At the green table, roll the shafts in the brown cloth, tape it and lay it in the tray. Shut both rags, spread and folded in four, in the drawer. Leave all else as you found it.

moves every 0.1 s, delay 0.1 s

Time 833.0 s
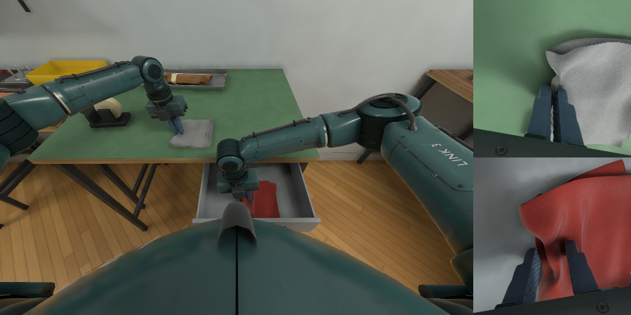C549 R506630316515599500599485500029e569551313 L450607366514599499599486494005e402547304 E500550

R501486500499500505500
R503486501499500505500
R505488501500500505497
R509491501500500504500
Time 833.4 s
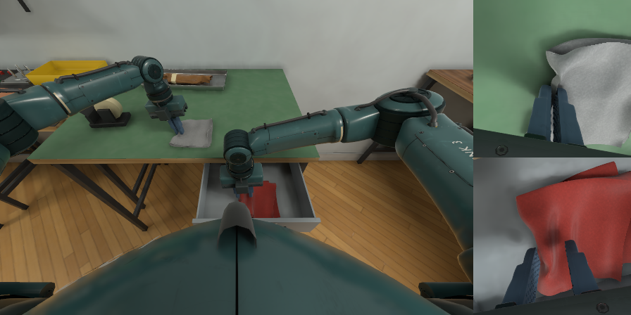C549 R507624316508600500600492500029e576549312 L450607366514599499599486494005e402547304 E500550

R512494501500500503500
R514496501500500502500
R514496501500500502500
R513496501500500502500e518495494
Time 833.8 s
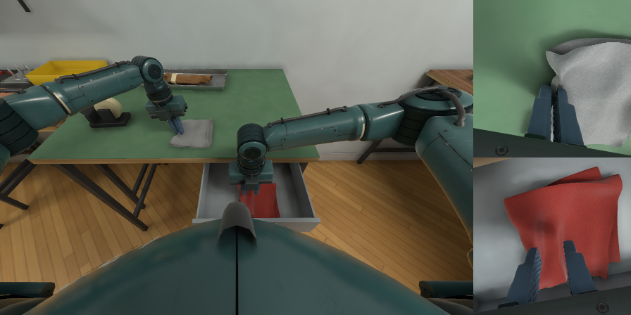C549 R513622316503600500600497500026e584547310 L450607366514599499599486494005e402547304 E500550

R512496501500500502497e514493495
R509497501
R506498501499500501500
R503499501
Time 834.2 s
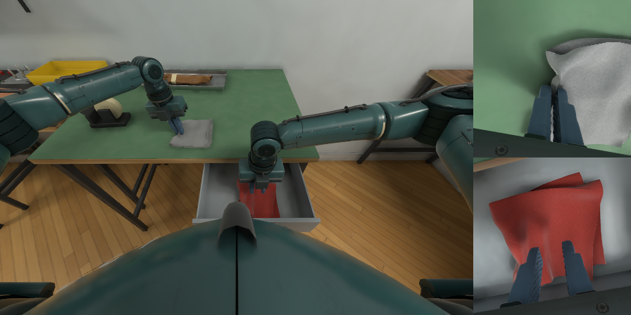C549 R517620317501600500600499500023e589545308 L450607366514599499599486494005e402547304 E500550

hold
hold
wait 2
R497501499
R494502497500501500492
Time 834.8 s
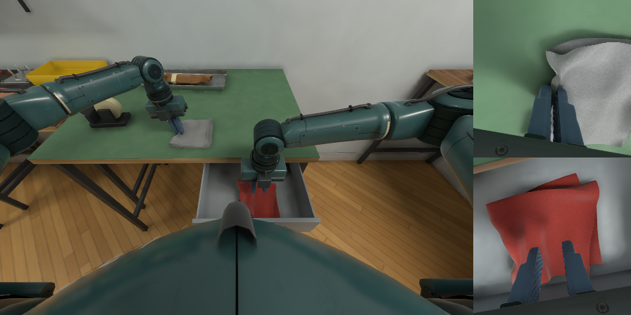C549 R517620317500600500600500500023e589545308 L450607366514599499599486494005e402547304 E500550

R489504494
R484506491500500500487
R482507490
R482507490
